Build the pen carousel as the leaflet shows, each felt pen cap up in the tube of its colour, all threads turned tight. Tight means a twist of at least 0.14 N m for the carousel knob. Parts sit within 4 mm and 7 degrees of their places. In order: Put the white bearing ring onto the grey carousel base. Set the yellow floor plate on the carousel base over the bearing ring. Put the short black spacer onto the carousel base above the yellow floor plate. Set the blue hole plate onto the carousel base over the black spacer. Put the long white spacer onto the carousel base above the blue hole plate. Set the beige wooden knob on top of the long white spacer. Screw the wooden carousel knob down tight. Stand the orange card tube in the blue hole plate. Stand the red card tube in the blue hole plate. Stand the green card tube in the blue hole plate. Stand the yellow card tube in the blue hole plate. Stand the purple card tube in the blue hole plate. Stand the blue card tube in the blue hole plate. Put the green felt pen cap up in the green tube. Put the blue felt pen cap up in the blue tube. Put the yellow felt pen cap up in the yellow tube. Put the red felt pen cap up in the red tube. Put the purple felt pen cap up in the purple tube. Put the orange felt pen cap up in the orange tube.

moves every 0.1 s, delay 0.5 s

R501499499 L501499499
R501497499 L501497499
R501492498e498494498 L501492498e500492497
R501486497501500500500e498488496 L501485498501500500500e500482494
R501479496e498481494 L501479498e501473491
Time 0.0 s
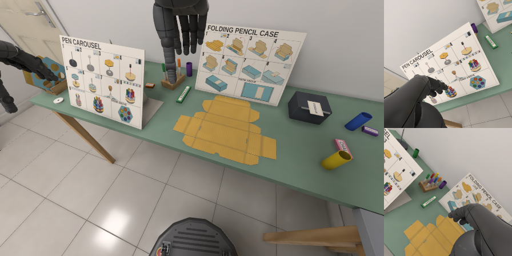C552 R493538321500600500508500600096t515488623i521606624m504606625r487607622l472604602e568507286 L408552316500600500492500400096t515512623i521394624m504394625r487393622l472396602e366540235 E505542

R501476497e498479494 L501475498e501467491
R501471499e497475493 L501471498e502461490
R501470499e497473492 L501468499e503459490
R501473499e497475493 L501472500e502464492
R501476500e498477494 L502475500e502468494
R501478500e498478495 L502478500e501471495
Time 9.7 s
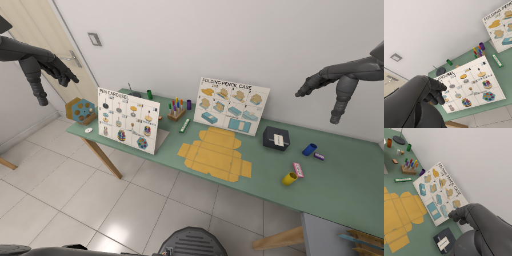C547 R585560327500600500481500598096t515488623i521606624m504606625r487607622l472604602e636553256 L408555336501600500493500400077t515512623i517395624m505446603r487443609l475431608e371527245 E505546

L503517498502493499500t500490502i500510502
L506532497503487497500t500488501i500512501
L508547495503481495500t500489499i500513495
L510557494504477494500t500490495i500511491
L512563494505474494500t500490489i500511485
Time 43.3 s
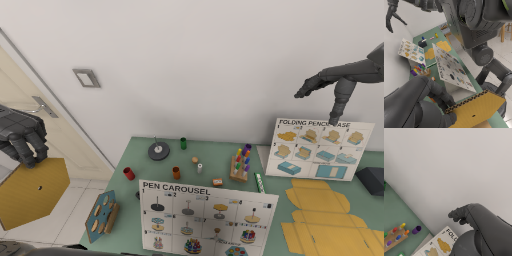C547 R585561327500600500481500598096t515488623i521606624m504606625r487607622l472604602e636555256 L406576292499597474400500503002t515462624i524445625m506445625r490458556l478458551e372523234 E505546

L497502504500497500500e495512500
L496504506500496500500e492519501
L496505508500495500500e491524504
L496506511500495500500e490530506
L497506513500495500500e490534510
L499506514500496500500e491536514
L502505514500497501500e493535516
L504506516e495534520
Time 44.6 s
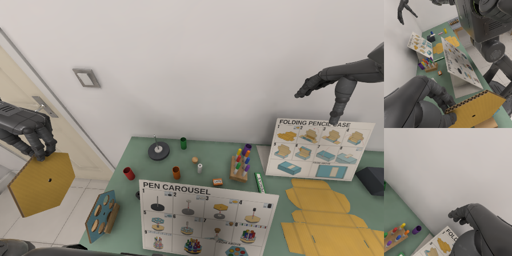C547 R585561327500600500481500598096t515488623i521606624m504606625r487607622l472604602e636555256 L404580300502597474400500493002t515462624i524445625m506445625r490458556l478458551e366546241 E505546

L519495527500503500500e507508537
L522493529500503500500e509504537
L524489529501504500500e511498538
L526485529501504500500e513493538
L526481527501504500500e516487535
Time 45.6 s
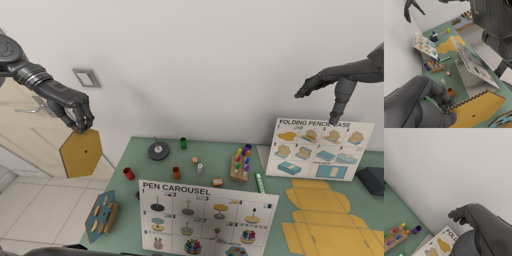C547 R585561327500600500481500598096t515488623i521606624m504606625r487607622l472604602e636555256 L419578325500597474400500499002t515462624i524445625m506445625r490458556l478458551e373556274 E505546

L514480509e512484513
L510485506e509488509
L506489503e506493506
Le503497504
hold
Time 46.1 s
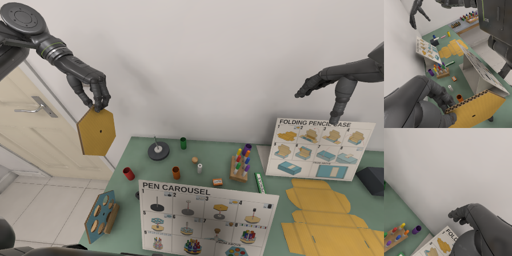C547 R585561327500600500481500598096t515488623i521606624m504606625r487607622l472604602e636555256 L430566335499597474400500503002t515462624i524445625m506445625r490458556l478458551e380546286 E505546

Lt503482493i497510496m500507497r500499499l500500499
hold
L500499499
hold
hold
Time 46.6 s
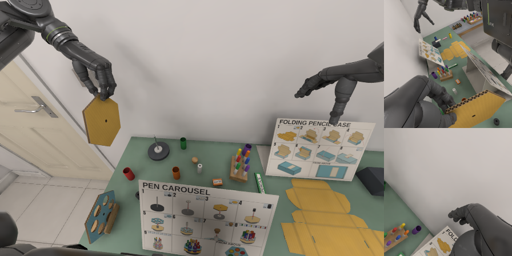C547 R585561327500600500481500598096t515488623i521606624m504606625r487607622l472604602e636555256 L434561338499597474400500503002t515462624i524445625m506445625r490458556l478458551e383543289 E505546

L500499498
L500499497
hold
hold
hold
L505509502499501507500
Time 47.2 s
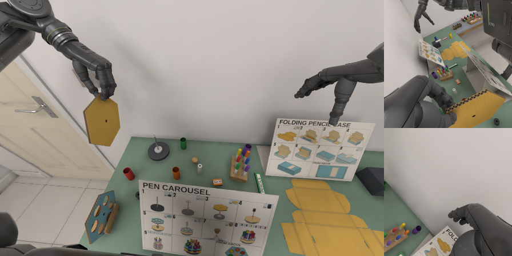C547 R585562327500600500481500598096t515488623i521606624m504606625r487607622l472604602e636555256 L434561338499597475400500503002t516462624i523445625m507445625r490457555l478458551e383543289 E505546

L512521506499502514500
L520535510499504523500e522494523
L524543513500506529500e530492528
L527550514500508533500
L528553514502509534500
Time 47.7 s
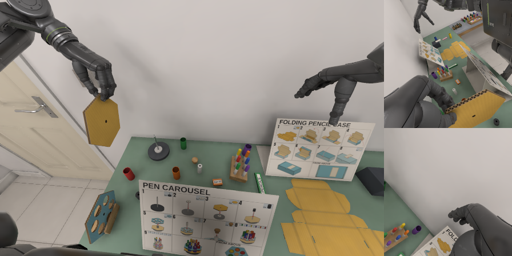C547 R585561327500600500481500598096t515488623i521606624m504606625r487607622l472604602e636555256 L434562338497597474400497504002t516462624i523445625m507445625r490457555l478458551e384543289 E505546

L527553513504510534500
L526551512507512532500
L525550511509514531500e551506526
L525549510511517529500e555508524
L525546509512519527500e553512519
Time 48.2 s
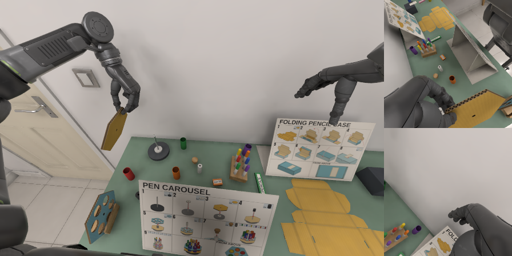C547 R585561327500600500481500598096t515488623i521606624m504606625r487607622l472604602e636555256 L443583344450583476414452514002t516462624i523445625m507445625r490457555l478458551e399541304 E505546

L527547509514522525500e555516516
L526544509515523522500
L526543508516525520500
L525540507515524517500
L524538506514524515500
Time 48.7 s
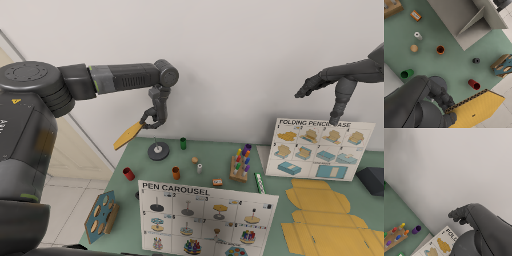C547 R585561327500600500481500598096t515488623i521606624m504606625r487607622l472604602e635555256 L455607351412547503455413520002t516462624i523445625m507445625r490457555l478458551e425545317 E505546

L517533505511518511500
L510527503507512506500i499510497e515527498
L503515501503505502500e505521499
hold
L499500499
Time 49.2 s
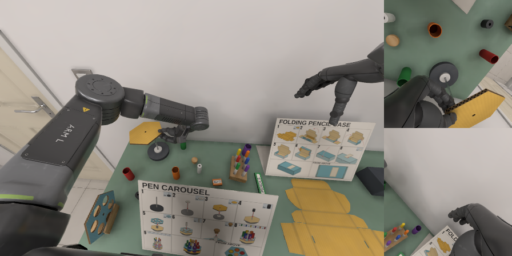C547 R584561327500600500481500598096t515488623i521606624m504606625r487607622l472604602e635555256 L467626358412509546493400507002t516462624i523445625m507445625r490457555l478458551e448556321 E505546

hold
L499499499
hold
hold
L497499500
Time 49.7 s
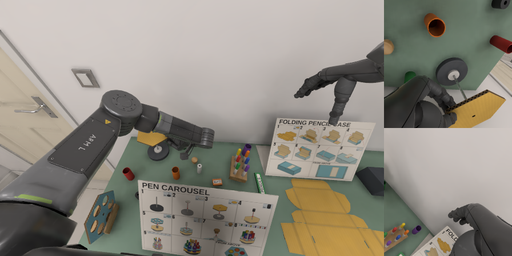C547 R584561327500600500481500598096t515488623i521606624m504606625r487607622l472604602e635555256 L471633359417501556500400501002t516462624i524445626m507445625r490457555l478458551e452564320 E505546

hold
hold
hold
L498502499
L497504499500500499500
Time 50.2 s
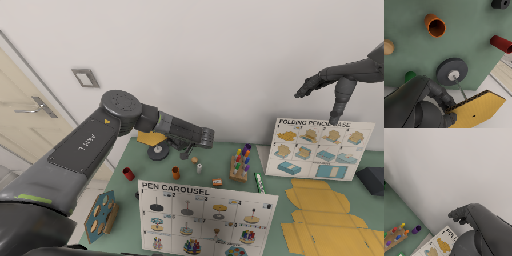C547 R584561327500600500481500598096t515488623i521606624m504606625r487607622l472604602e635555256 L470633359417501556499400501002t516462624i524445626m507445625r490457555l478458551e451564320 E505546

L497506499
L498506499
L499507499
L500507499e501511499
L500507499e497513498
L500506498e498513498
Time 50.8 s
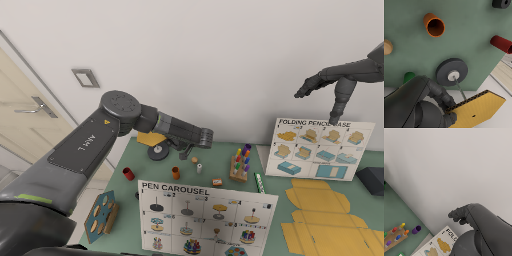C547 R584561327500600500481500598096t515488623i521606624m504606625r487607622l472604602e635555256 L470635360417502556499400501002t516462624i524445626m507445625r490457555l478458551e451564320 E505546

L500505498
L500505499
L499504499
L499503500
L498502499
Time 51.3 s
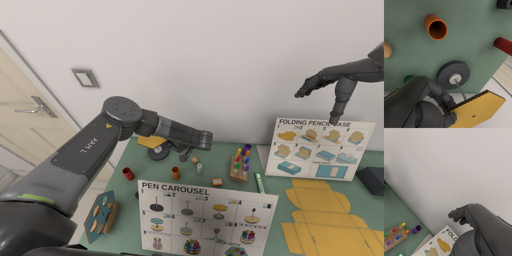C547 R584561327500600500481500598096t515488623i521606624m504606625r487607622l472604602e635555256 L470639359417502556499400501002t516462624i524445626m507445625r490457555l478458551e450569320 E505546

L498501500
L497501499
L497501500t502483494i498510496m499508496
hold
hold
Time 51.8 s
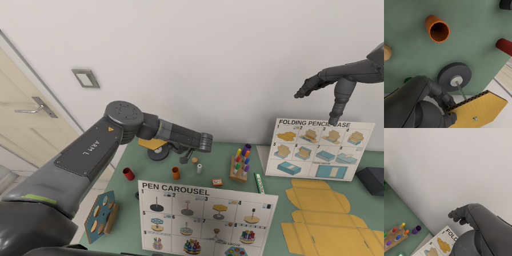C547 R584562327500600500481500598096t515488623i521606624m504606625r487607622l472604602e635555256 L470641359417502556499400501002t516462624i524445626m507444625r490457555l478458551e451571319 E505546

hold
L498495499
L498491499
L499489499
L499489499
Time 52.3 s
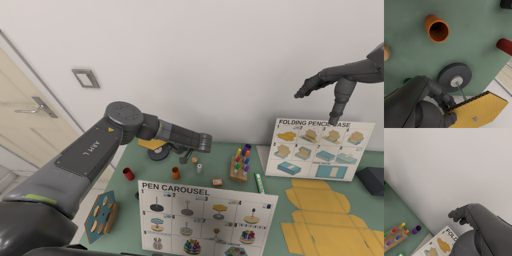C547 R584562327500600500481500598096t515488623i521606624m504606625r487607622l472604602e635555256 L470642360417502556499400501002t516462624i525446626m507445625r490457555l478458551e451572319 E505546

L499490499499500500500
L499492498498500501500
L499496498496500501500
L500498498496500501500
L500499498496500501500
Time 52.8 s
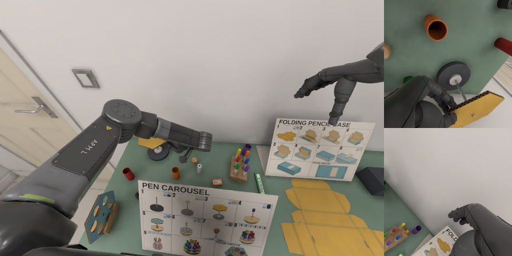C547 R584562327500600500481500598096t515488623i521606624m504606625r487607622l472604602e635555256 L470639359417502556499400501002t516462624i525446626m507445625r490457555l478458551e450570320 E505546

L500499497496500502500
L499499497495500502500
L499499497495500501500
L500499497496500501500
L500499497496500501500
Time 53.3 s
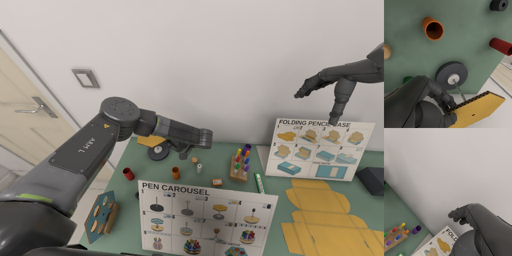C547 R584562327500600500481500598096t515488623i521606624m504606625r487607622l472604602e635555256 L470637359417504556500400507002t516462624i525446626m507445625r490457555l478458551e450569320 E505546

L500499497496500502500
L500499497495500501500
L500499497495500501500t503482493i497509496m499507497
L500498497496499501500
L500498497496499502500
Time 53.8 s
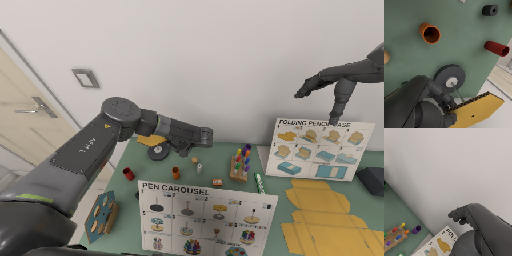C547 R584562327500600500481500598096t515488623i521606624m504606625r487607622l472604602e635555256 L470637358417506556503401514002t516462625i525446626m507445625r490457555l478458551e451569320 E505546

L500499497496500502500
L500499497495500501500
L500499497496500501500
L500498497496500501500
L500499497496500502500
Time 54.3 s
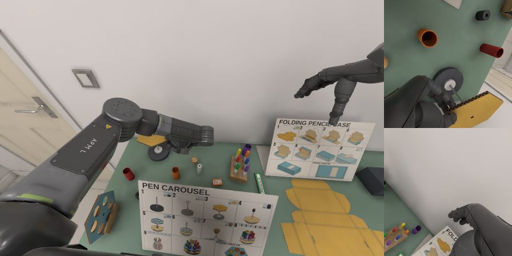C547 R584562327500600500481500598096t515488623i521606624m504606625r487607622l472604602e635555256 L470637357417508554505403522002t516462624i524445626m506445625r490457555l478458551e451569319 E505546

L500498497495500502500
L500499497496500501500
L499501498497499501500
L499504498499499500500
L499505498
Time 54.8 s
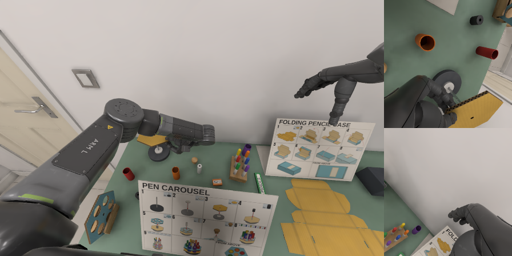C547 R584562327500600500481500598096t515488623i521606624m504606625r487607622l472604602e635555256 L471637356417510554507405529002t516462624i524445626m506445625r490457555l478458551e452570319 E505546

L499505499
L500505499
L501505498
L501505498
L500505498
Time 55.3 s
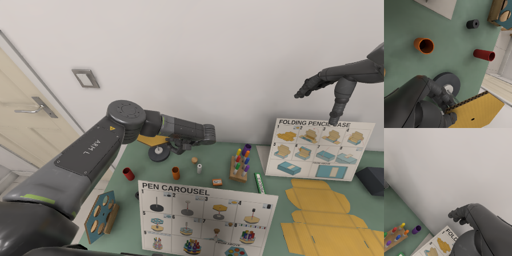C547 R584562327500600500481500598096t515488623i521606624m504606625r487607622l472604602e635555256 L471638356416512553508406534002t516462624i524445626m506445625r490457555l478458551e453571319 E505546

L499504499
L499503499
L499502499
L498502499
L497501500500500500500t502484494i498511495
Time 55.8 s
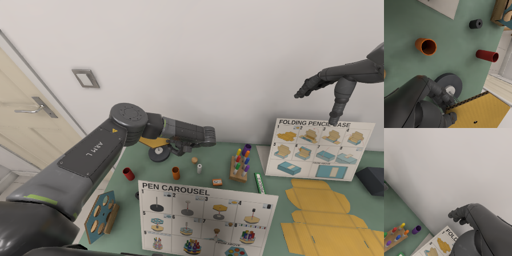C547 R584562327500600500481500598096t515488623i521606624m504606625r487607622l472604602e635555256 L471641356416512553508406534002t516461624i524445626m506444626r490457555l478458551e455573319 E505546

hold
hold
hold
L498498499502500498500
L499497499504500497500
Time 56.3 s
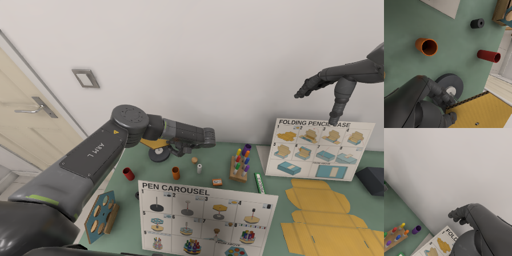C547 R584562327500600500481500598096t515488623i521606624m504606625r487607622l472604602e635555256 L471643356416511553509406534002t516461624i524445626m506444626r490457555l478458551e455574318 E505546

L500496500507500495500i497511496m499509495
L500496500509500494500e493492502
L500495500510500493500e493490503
L499495500511500493500
L499495500511500492500
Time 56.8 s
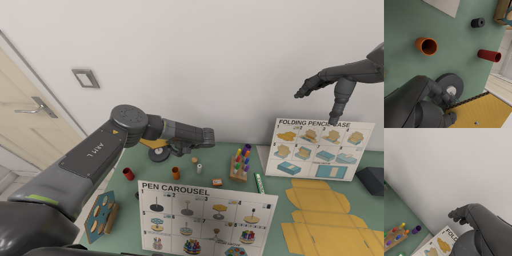C547 R584562327500600500481500598096t515488623i521606624m504606625r487607622l472604602e635555256 L470642356417512554507405531002t516461624i524445625m506444626r490457555l478458551e453573319 E505546

L499494500511500493500
L499495500509500494500
L499497499507500495500
hold
L499498499
